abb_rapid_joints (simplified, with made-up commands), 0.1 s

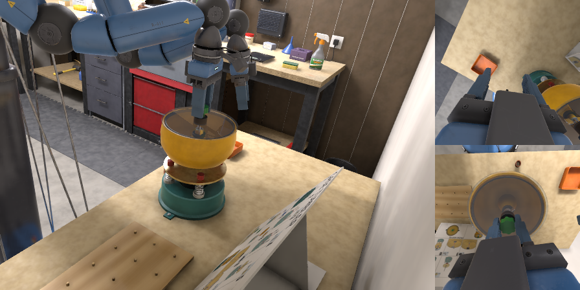R joints -42 43 65 0 -108 -147, 517 175 269, 0 0 -100, -16 99 0, 32. L joints 24 15 104 0 -104 0, 523 407 233, 24 10 -97, 39 -92 1, 70. Torso joints 845. Camera 904 -464 572, -40 79 -47, 85 51 12
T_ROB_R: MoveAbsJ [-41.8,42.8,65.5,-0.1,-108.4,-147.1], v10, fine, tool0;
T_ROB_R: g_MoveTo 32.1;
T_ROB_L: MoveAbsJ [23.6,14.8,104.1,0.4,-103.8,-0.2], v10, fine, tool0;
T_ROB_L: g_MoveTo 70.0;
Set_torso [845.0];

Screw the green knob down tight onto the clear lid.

T_ROB_R: MoveAbsJ [-41.8,42.9,65.3,-0.1,-108.4,-130.4], v10, fine, tool0;
T_ROB_R: g_MoveTo 0.0;
